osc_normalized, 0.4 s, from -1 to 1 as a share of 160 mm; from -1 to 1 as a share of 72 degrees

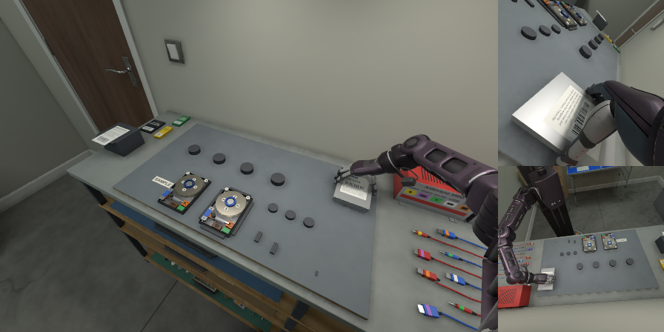R 554 -366 874, 0 0 -100, 49 87 0, 81, tips 13 -16 100, 18 96 101, 3 94 103, -11 94 100, -24 87 86. Base. Camera 135 -7 1371, 73 -3 -68, -5 -100 0

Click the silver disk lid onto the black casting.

[-0.003, 0.427, 0.133, 0.000, 0.000, 0.000, -1.00, 0.000, 0.000, 0.000, 0.000, 0.000, 0.000, 0.000, 0.000, 0.000, 0.004, -0.009, 0.003, 0.000, 0.000, 0.000, 0.000, 0.000, 0.000]
